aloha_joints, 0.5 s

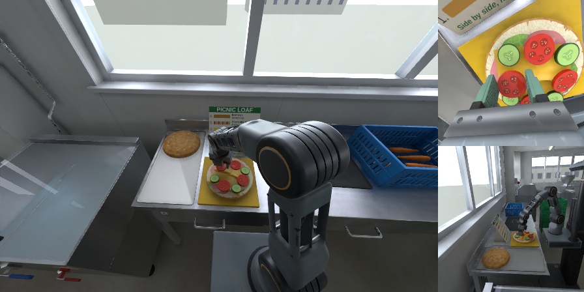R joints -27 16 115 -11 42 50, 449 173 93, 17 -5 -98, -26 -96 0, 51. Torso joints 519. Base. Camera 20 170 648, 70 3 -72, 4 -100 0
[-0.473, 0.288, 2.003, -0.191, 0.727, 0.875, 0.54, 0.519, 0.000, 0.000, 0.000]

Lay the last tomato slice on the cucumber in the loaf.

[-0.515, 0.358, 1.995, -0.202, 0.665, 0.925, 0.53, 0.519, 0.000, 0.000, 0.000]
